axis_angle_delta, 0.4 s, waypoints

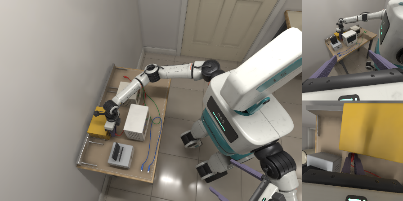R 633 -260 43, 21 17 -96, -51 -82 -26, 11. L 248 202 360, 31 -78 -55, -92 -40 4, 128. Camera 507 182 1142, -14 -45 -88, -93 38 -4

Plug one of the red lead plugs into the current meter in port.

right position: 0.8 -0.6 0.0; rotation: -0.15 -0.30 -0.94 0.5; gripper: 0.0
left position: 0.0 0.0 0.0; rotation: -0.01 0.00 1.00 0.2
